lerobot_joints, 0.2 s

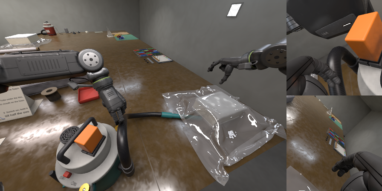R joints 117 76 -94 106 84 -60 22, 547 -345 352, 26 5 -97, 95 19 26, 72, tips 13 -3 104, 20 81 105, 5 81 105, -9 34 56, -18 33 50. L joints 120 46 -107 113 147 -77 -78, 358 105 279, 0 1 -100, 72 69 1, 33, tips 12 -17 105, 20 -61 106, 8 -64 105, -8 -34 55, -17 -32 50. Torso joints 754. Base. Head 0 40. Camera 140 -1 573, 76 0 -65, 0 -100 0
{"right_j1.pos": 117.0, "right_j2.pos": 76.4, "right_j3.pos": -94.4, "right_j4.pos": 105.8, "right_j5.pos": 84.5, "right_j6.pos": -59.8, "right_j7.pos": 21.5, "right_grip.pos": 89, "right_thumb_x.pos": 12.6, "right_thumb_y.pos": -3.2, "right_thumb_z.pos": 104.2, "right_index_x.pos": 20.1, "right_index_y.pos": 81.3, "right_index_z.pos": 105.4, "right_middle_x.pos": 4.8, "right_middle_y.pos": 81.3, "right_middle_z.pos": 104.9, "right_ring_x.pos": -8.7, "right_ring_y.pos": 34.1, "right_ring_z.pos": 55.5, "right_little_x.pos": -18.1, "right_little_y.pos": 32.6, "right_little_z.pos": 49.7, "left_j1.pos": 120.1, "left_j2.pos": 45.5, "left_j3.pos": -107.3, "left_j4.pos": 112.7, "left_j5.pos": 146.7, "left_j6.pos": -77.4, "left_j7.pos": -78.1, "left_grip.pos": 41, "left_thumb_x.pos": 12.3, "left_thumb_y.pos": -17.4, "left_thumb_z.pos": 104.5, "left_index_x.pos": 20.2, "left_index_y.pos": -61.5, "left_index_z.pos": 105.7, "left_middle_x.pos": 8.0, "left_middle_y.pos": -63.9, "left_middle_z.pos": 105.1, "left_ring_x.pos": -8.0, "left_ring_y.pos": -33.5, "left_ring_z.pos": 55.3, "left_little_x.pos": -17.5, "left_little_y.pos": -32.3, "left_little_z.pos": 50.4, "t1.pos": 753.8, "forward.pos": 0.0, "left.pos": 0.0, "turn_left.pos": 0.0, "pan.pos": 0.0, "tilt.pos": 40.1}

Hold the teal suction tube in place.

{"right_j1.pos": 117.0, "right_j2.pos": 76.4, "right_j3.pos": -94.4, "right_j4.pos": 105.8, "right_j5.pos": 84.5, "right_j6.pos": -59.7, "right_j7.pos": 21.5, "right_grip.pos": 89, "right_thumb_x.pos": 12.6, "right_thumb_y.pos": -3.3, "right_thumb_z.pos": 104.2, "right_index_x.pos": 20.1, "right_index_y.pos": 81.4, "right_index_z.pos": 105.4, "right_middle_x.pos": 4.8, "right_middle_y.pos": 81.4, "right_middle_z.pos": 104.9, "right_ring_x.pos": -8.7, "right_ring_y.pos": 34.2, "right_ring_z.pos": 54.8, "right_little_x.pos": -17.7, "right_little_y.pos": 32.5, "right_little_z.pos": 49.1, "left_j1.pos": 126.8, "left_j2.pos": 47.4, "left_j3.pos": -105.7, "left_j4.pos": 111.6, "left_j5.pos": 150.6, "left_j6.pos": -77.2, "left_j7.pos": -67.5, "left_grip.pos": 45, "left_thumb_x.pos": 12.2, "left_thumb_y.pos": -17.1, "left_thumb_z.pos": 104.5, "left_index_x.pos": 20.3, "left_index_y.pos": -61.4, "left_index_z.pos": 105.7, "left_middle_x.pos": 7.3, "left_middle_y.pos": -71.1, "left_middle_z.pos": 106.3, "left_ring_x.pos": -8.0, "left_ring_y.pos": -34.3, "left_ring_z.pos": 54.5, "left_little_x.pos": -17.3, "left_little_y.pos": -32.4, "left_little_z.pos": 50.5, "t1.pos": 753.6, "forward.pos": 0.0, "left.pos": -0.1, "turn_left.pos": 0.0, "pan.pos": 0.0, "tilt.pos": 40.2}
